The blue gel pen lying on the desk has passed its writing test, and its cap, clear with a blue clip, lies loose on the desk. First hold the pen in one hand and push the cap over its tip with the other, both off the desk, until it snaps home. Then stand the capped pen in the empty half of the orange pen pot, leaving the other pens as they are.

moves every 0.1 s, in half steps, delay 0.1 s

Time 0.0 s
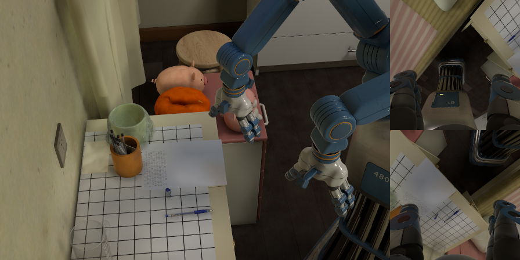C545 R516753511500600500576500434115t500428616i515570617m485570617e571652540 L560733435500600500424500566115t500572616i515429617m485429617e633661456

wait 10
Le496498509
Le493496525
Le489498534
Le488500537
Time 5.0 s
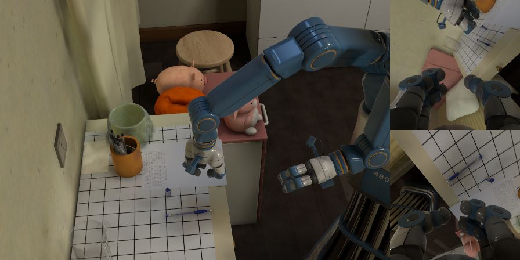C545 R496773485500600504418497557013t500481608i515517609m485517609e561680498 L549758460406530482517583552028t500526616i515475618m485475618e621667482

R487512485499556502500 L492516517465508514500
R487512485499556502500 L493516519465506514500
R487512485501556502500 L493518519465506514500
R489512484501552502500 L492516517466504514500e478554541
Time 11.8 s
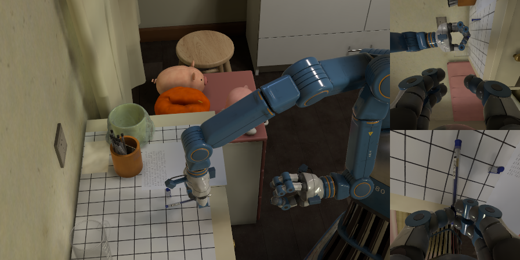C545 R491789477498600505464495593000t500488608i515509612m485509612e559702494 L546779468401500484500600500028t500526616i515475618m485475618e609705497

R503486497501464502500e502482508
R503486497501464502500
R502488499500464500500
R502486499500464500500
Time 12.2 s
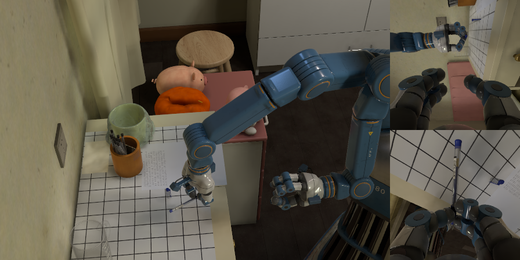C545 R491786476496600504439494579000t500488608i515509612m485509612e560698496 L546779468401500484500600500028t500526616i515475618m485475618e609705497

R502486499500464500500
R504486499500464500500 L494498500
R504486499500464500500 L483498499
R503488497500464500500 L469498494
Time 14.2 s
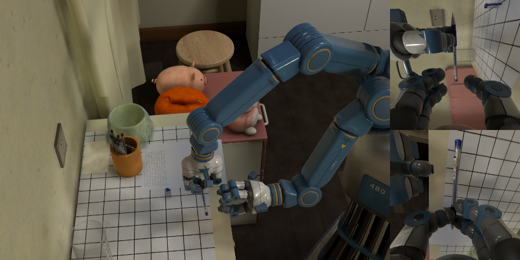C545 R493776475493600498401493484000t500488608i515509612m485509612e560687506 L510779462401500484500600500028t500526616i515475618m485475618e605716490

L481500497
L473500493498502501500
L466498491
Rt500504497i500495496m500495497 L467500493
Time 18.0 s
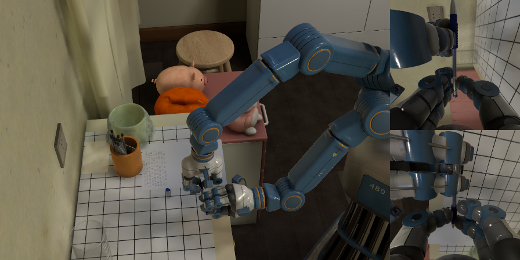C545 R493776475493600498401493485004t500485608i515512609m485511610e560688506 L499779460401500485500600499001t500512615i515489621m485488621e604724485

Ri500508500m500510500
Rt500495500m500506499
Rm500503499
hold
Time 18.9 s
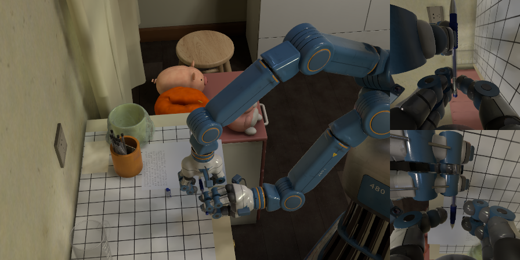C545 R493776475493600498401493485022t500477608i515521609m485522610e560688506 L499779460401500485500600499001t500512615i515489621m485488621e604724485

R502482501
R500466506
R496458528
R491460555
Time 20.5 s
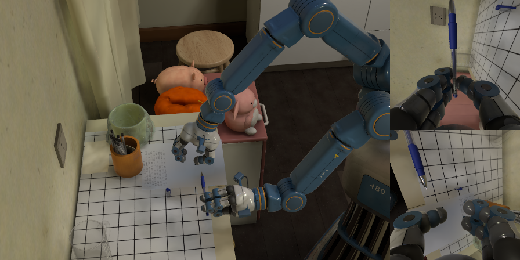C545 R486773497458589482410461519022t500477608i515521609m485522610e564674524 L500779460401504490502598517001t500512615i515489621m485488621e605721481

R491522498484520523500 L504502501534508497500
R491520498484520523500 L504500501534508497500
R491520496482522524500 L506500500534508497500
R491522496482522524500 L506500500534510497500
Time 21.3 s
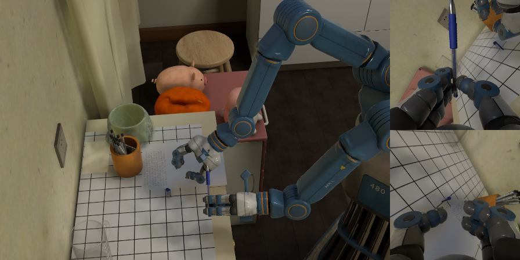C545 R481785495423561481441444558022t500477608i515521609m485522610e553686526 L502780460401509507511573568001t500512615i515489621m485489621e607718465

R499556498496504507500 L506502498534508497500
R500542500 L504504501534508497500
R500522500 L505502503534508497500
L507500502535508498500
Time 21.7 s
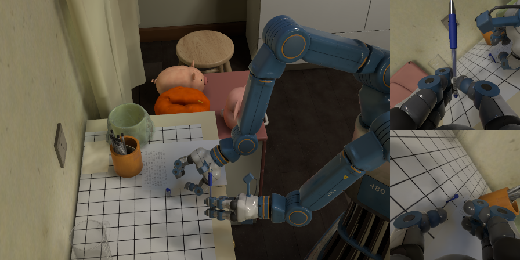C545 R481796495420557482446443562022t500477608i515521609m485522610e549694523 L503781460402509515517552584001t500512615i515489621m485489621e609719458

L506500500535508498500
L504502501534508497500
L504502501534508497500
L506502500533508499500
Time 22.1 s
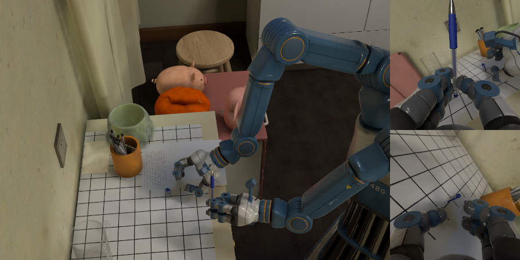C545 R481796495420557482446443562022t500477608i515521609m485522610e549694523 L504781461403506523523527593001t500512615i515489621m485489621e610722453

L506500500531508500500
L504500501529508498500
L502502501522506498500t500487492i500520487m500521487
L502502501514504498500
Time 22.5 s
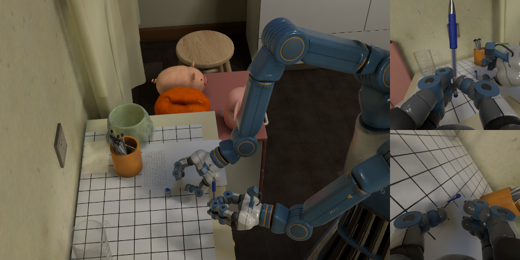C545 R481796495420557482446443561022t500477608i515521609m485522610e549694523 L505781461404501529529505596001t500512615i515489621m485489621e611726449

L502498501506502500500
hold
hold
L500500500500500500500
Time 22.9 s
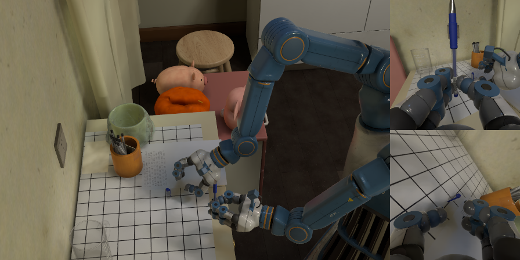C545 R481796495420557482446443562022t500477608i515521609m485522610e549694523 L505781461405500530530500595001t500513615i515490620m485489621e611727449

R498500501
R491506496
R481512493
R470516488
R460520484
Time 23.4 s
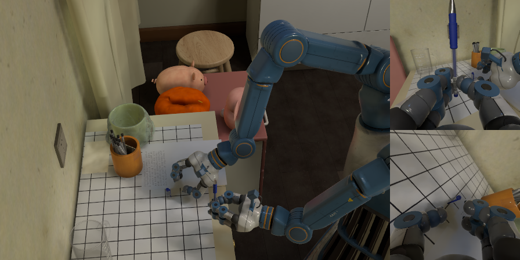C545 R478798494420557482446443561022t500477608i515521609m485522610e547698522 L505782461405500530530500595001t500513615i515490620m485489621e611727449

R462516484
R468510488
R475504493
R484502494
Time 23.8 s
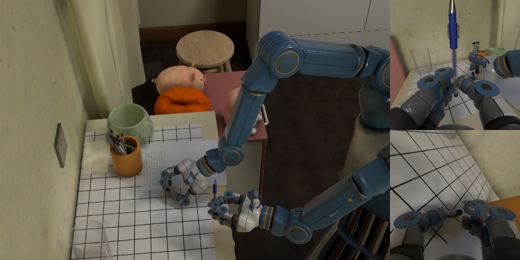C545 R469801491420557482446443562022t500477608i515521609m485522610e546703520 L505782461405500530530500595001t500513615i515490620m485489621e611727449

R493500496
hold
hold
hold
hold
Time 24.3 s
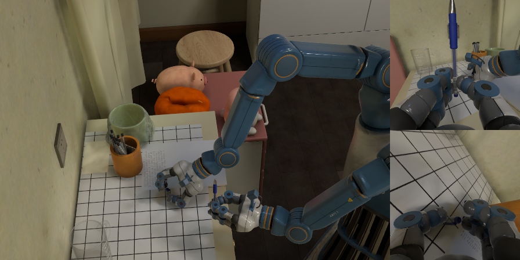C545 R468802490420557482446443561022t500477608i515521609m485522610e545704519 L505782461405500530530500595001t500513615i515490620m485489621e611727449

Rt500505500i500495500m500495500
hold
Rt500505500m500495500
Rt500505500i500495500m500494500
Rt500505500i500495500m500494500
Rt500505500i500494502m500493502
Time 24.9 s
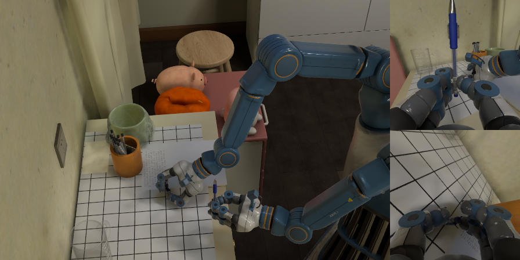C545 R468802490420557482446443561012t500482608i515517609m485517610e545704519 L505782461405500530530500595001t500513615i515490620m485489621e611727449

Rt500505500i500493503m500493502 Lt500487492i499520487m500522486
Rt500505499i500493501m500493500
Rt500505500i500493499m500494499
Rt500501499i500498499m500498499
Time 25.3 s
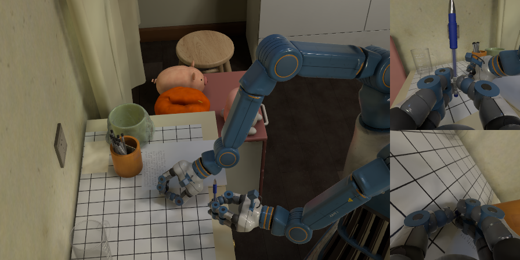C545 R468802490420557482446443561000t500487608i515511612m485510612e545704519 L505782461405500530530500595001t500513615i515490620m485489621e611727449

Rt500502498i500498499m500497498
Rt500503496i500498498m500495496
hold
Rt500504497i500497498
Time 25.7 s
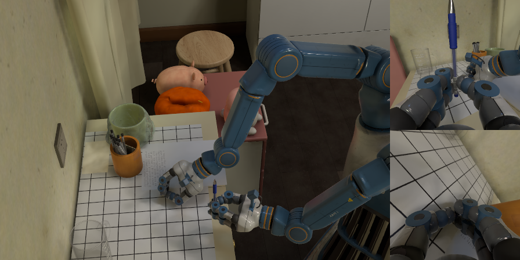C545 R468802490420557482446443561000t500489607i515507611m484510613e545704519 L505782461405500530530500595001t500513615i515490620m485489621e611727449

Rt500503498i500498499m502494496
R500492500
R500480500
R501464502
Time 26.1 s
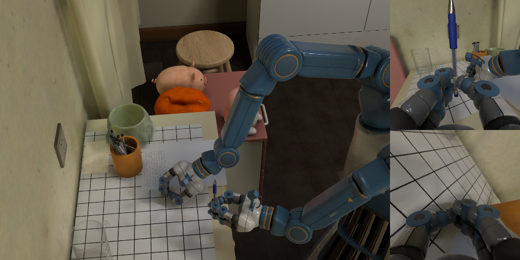C545 R468801490420557482445443561000t500490607i515505609m484510613e546702520 L505782461405500530530500595001t500513615i515490620m485489621e611727449

R504450501498500501500
R515442500497492503500
R531442498495482505500t500502499m502493495
R545446496494476510500 L501498502
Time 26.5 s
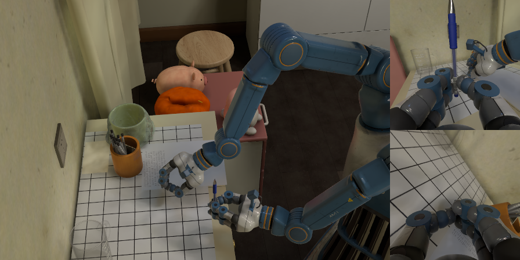C545 R469791490420556479445443561000t500490607i515505609m484510613e548695523 L505782461405500530530500595001t500513615i515490620m485489621e611727449

R552452492495470512500
R554458491495468512500
R554462493493468512500
R554462493491468513500
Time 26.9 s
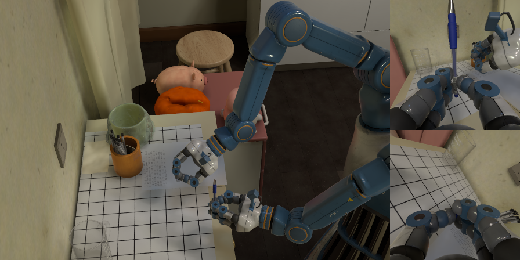C545 R482779488423547458437440549000t500489607i515505609m485510613e552685536 L505781461405500530530500595001t500513615i515490620m485489621e611727449

R554462493493466512500
R552464492493468510500
R546466493493472510500m501492494
R538472495494476510500
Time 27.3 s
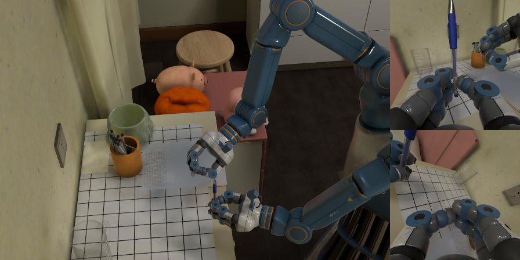C545 R493771487431538438432437537000t500489607i515505609m485510613e556680544 L505781461405500530530500595001t500513615i515490620m485489621e611727449

R530478496498482507500
R518486497499488502500
Lt500488493i500521487
hold
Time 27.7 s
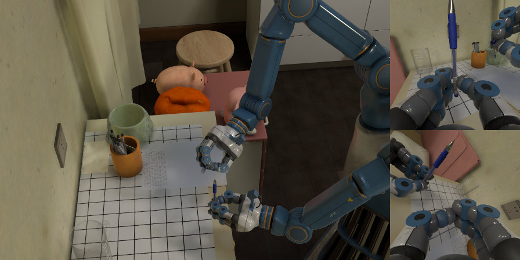C545 R499767486438534430431434530000t500489607i515505609m485510613e557679547 L505781461405500530530500595001t500513615i515490620m485489621e611727449

R500500500
hold
R499496498498496501500
R498490494500488500500
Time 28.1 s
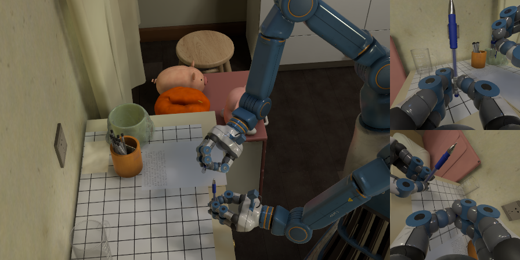C545 R499767486438534429430435529000t500489607i515505609m485510613e557679547 L505781461405500530530500595001t500514616i515490621m485490620e611727449

R496482487500478500500
R495474481498470501500
R493472481500466500500
R491474484500468500500
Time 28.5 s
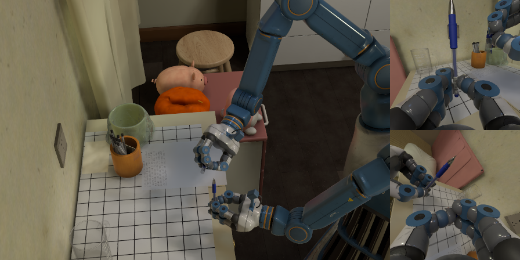C545 R498763482452533419426434517000t500489607i515505609m484509613e558679550 L505781461405500530530500595001t500514616i515490620m485490620e611727449

R494478485500474500500
R497484488500480500500t500502500m502491493
R498490492500486500500
hold
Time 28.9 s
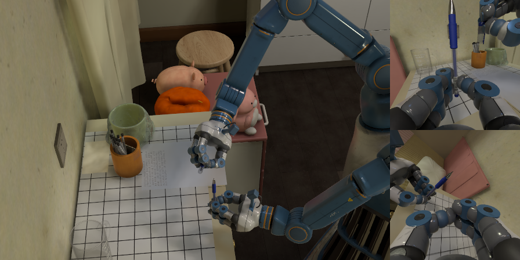C545 R496759480468534412424434503000t500489608i515505609m484509613e557680550 L505781461405500530530500595001t500514616i515490620m485490620e611727449

hold
hold
R502490499497506497500
R502478499494510493500
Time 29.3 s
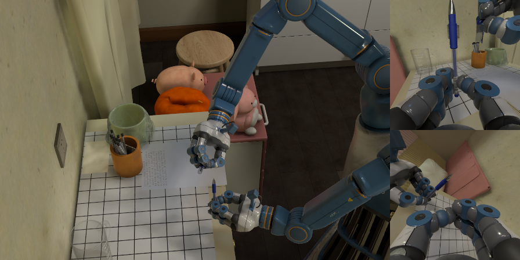C545 R496758479469534411424435502000t500489608i515505609m484509613e557680550 L505781461405500530530500595001t500514616i515490620m485490620e611727449

R503466497491516490500
R505458495489520484500
R505456495489520482500
R505456495487522485500
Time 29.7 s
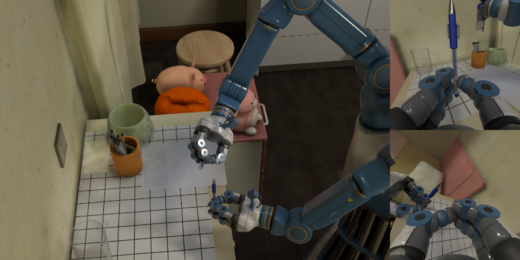C545 R497751478460531414419443517000t500489608i515505609m484509613e562674550 L505781461405500530530500595001t500514616i515490620m485490620e611727449

R508454483487522485500
R515458471490518486500
R522474454493510491500
R526490445
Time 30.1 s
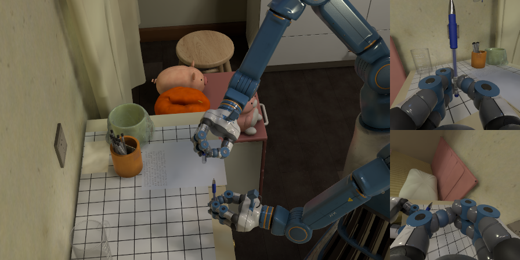C545 R499741473451529418417454533000t500489608i515505609m484509613e568668549 L505781461405500530530500595001t500514616i515490620m485490620e611727449

R522502452500502500500
R518506468
R510504485
hold
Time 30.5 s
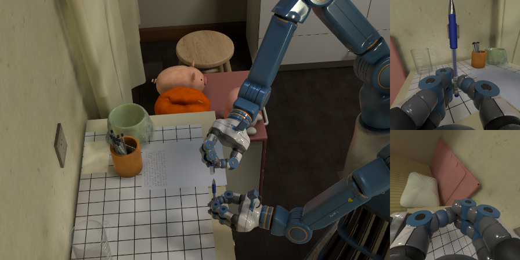C545 R503742465450529418418455534000t500489608i515505609m484509613e567669546 L505782461405500530530500595001t500514616i515490620m485490620e611727449

R500500500
hold
hold
R500506500
R500514500
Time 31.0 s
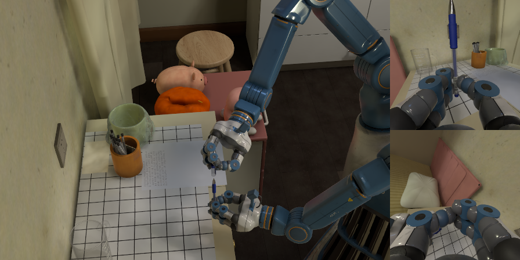C545 R504742464450528418418455534000t500489608i515505609m484509613e566669545 L505781461405500530530500595001t500514616i515490620m485490620e611727449

R498514501
R501512502
R501510502
R501510502
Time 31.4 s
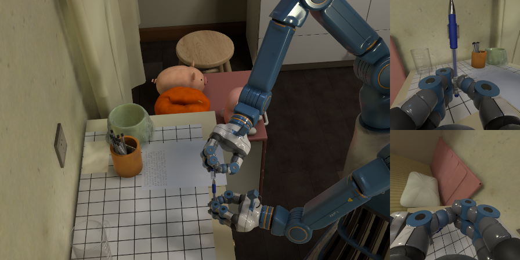C545 R504745464450528418418455534000t500489608i515505609m484509613e565671545 L505781461405500530530500595001t500514616i515490620m485490620e611727449

R500510500
R500512500
R500512500
R501512502
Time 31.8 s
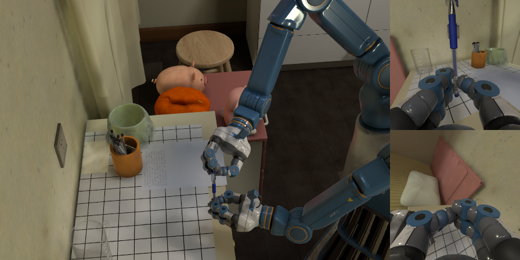C545 R503748464450528418418455534000t500489608i515505609m484509613e563672544 L505781461405500530530500595001t500514616i515490620m485490620e611727449

R502512501
R502512499
R500510500
R500508500
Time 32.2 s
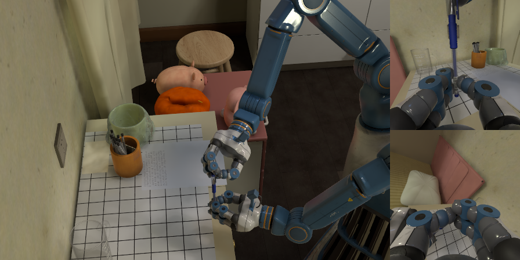C545 R504751464450528418418455534000t500489608i515505609m484509613e562674543 L505781461405500530530500595001t500514616i515490621m485490620e611727449

hold
hold
hold
Rt500501499m502496497
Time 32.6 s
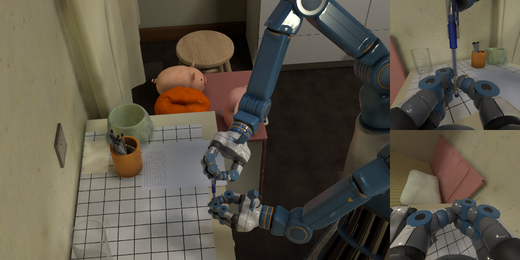C545 R504752464450528418418455534000t500489608i515505609m484509613e561674543 L505782461405500530530500595001t500514616i515490621m485490620e611727449

Rt500499500m500501500
Ri500501500
Rt500498500i500502501m500503499
Rt500497500i500503501m500504498
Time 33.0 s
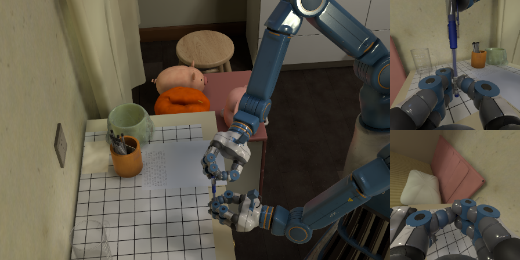C545 R504752464450528418418455534000t500489608i515505609m484510613e561674543 L505781461405500530530500595001t500514616i515490621m485490620e611727449

Rt500493500i500510500m500508498
Rt500488500i500514499m501511498
Rt500490500i500513500m501510499
Ri500511500
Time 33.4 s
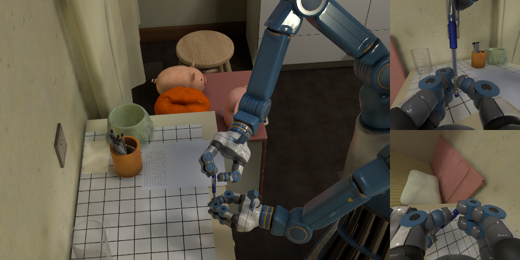C545 R504752464450528418418455534015t500480608i515516609m485518610e561674543 L505781461405500530530500595001t500514616i515490621m485490620e611727449

hold
hold
hold
hold
hold
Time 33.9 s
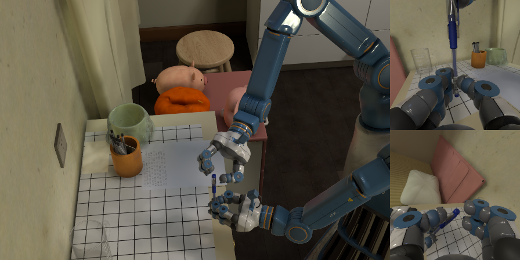C545 R504752464450528418418455534023t500477608i515522609m485522610e561674543 L505781461405500530530500595001t500514616i515490621m485490620e611727449

R500500500497500497500
R500502500490500493500
R498502501482500488500
R496504499475500484500
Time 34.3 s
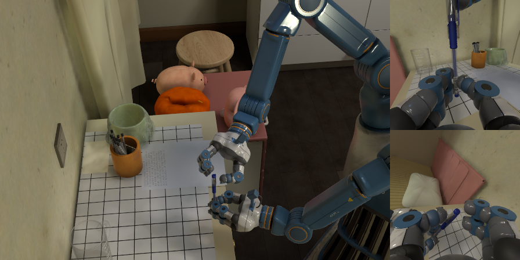C545 R503752464452525416415462537023t500477608i515522609m485522610e559676544 L505781461405500530530500595001t500514616i515490621m485490620e611727449

R497504497468500484500 Lt500487492i501521486m500520487
R498504499468500482500
R498504499468500482500
R497504497468500482500
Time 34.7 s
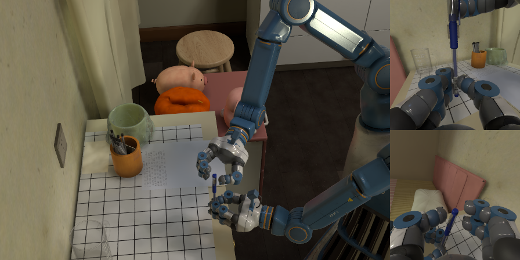C545 R503753463454511412412484544023t500477608i515522609m485522610e554683545 L505781461405500530530500595001t500514616i515490620m485490620e611727449

R497508497470500483500
R498516499478500488500
R500516500488500493500
hold
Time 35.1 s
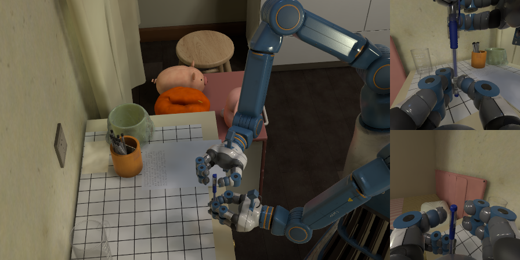C545 R502756463455500411411500545023t500477608i515522609m485522610e549690546 L505782461405500530530500595001t500514616i515490620m485490620e611727449

hold
hold
R501500502
R501500502498500501500t500505500i500495500m500494499
R502496499499500502500
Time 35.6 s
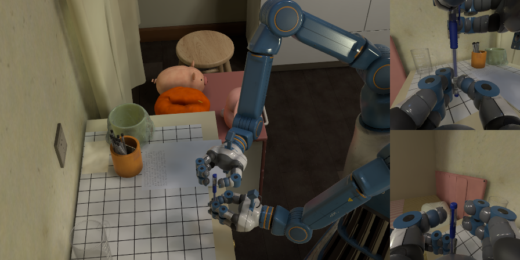C545 R502756463455500411411500545023t500477608i515522609m485522610e549691546 L505781461405500530530500595001t500514616i515490620m485490620e611727449

Rt500505500
Rt500505500i500495500m500495500
Rt500505500i500495500m500495500
Rt500505500i500495500m500495501
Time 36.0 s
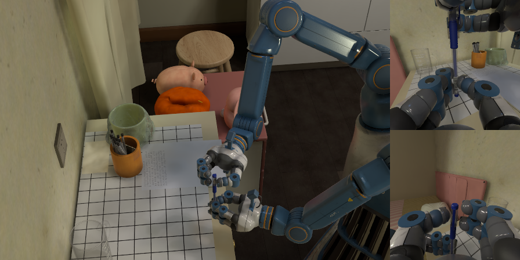C545 R502756462455499411411500545013t500482608i515518609m485517609e549691546 L505781461405500530530500595001t500514616i515490620m485490620e611727449

Ri500494502m500494503
Rt500503498i500498498m500498498
R500502500t500507494i500494495m500495494
R500504500t500511490i500491491m500491490
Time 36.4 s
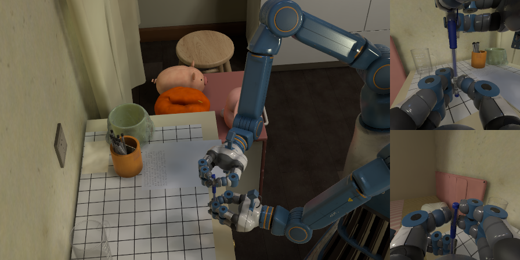C545 R502756463455499411411500545007t500484609i515515611m485514611e549691546 L505782461405500530530500595001t500514616i515490620m485490620e611727449

R502508499t500512490i500490492m500490491
R502510501i499490493
R501510502
R501512502
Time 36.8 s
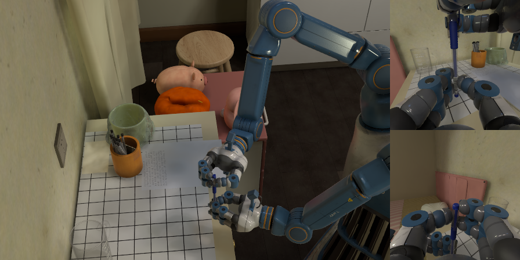C545 R502757462455499411411499545005t500486607i516514609m485514609e548692546 L505782461405500530530500595001t500514616i515490620m484490620e611727449

R501514502
R501516504
R501516504
hold
